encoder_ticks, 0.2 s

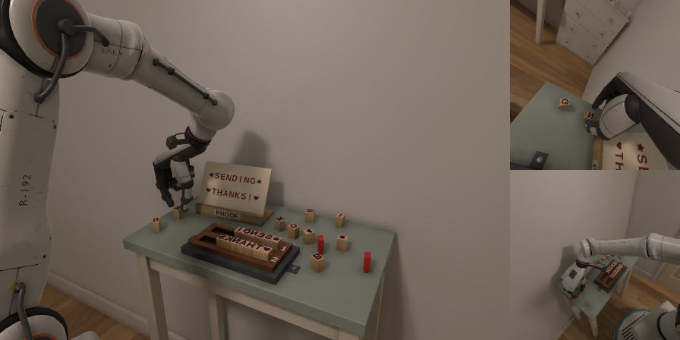R joints -28 15 101 21 72 -116, 464 366 864, 1 -1 -100, -25 97 -1, 17, tips 21 40 176, 22 94 178, 9 62 104, -14 57 93, -30 56 84. Torso joints 352. Base. Camera 115 -397 1238, 60 73 -33, 77 -64 -3
1728,2222,3195,2288,2868,725,17,21,40,176,22,94,178,9,62,104,-14,57,93,-30,56,84,352,0,0,2048

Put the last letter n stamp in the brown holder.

1728,2225,3200,2293,2861,721,10,21,46,176,22,87,178,9,62,105,-14,57,94,-30,56,84,352,0,0,2048
